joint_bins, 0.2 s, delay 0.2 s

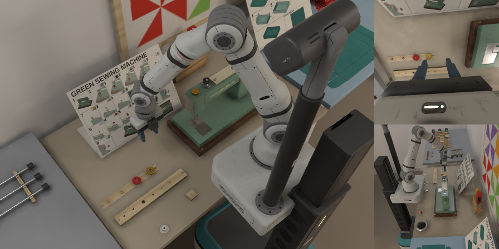R joints -44 26 120 0 35 40, 382 310 949, -1 -1 -100, 7 -100 1, 47. Torso joints 542. Base. Camera -357 694 2079, 49 -37 -79, -60 -80 0

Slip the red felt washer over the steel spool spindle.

119 149 112 128 123 137 110 128 128 128 128
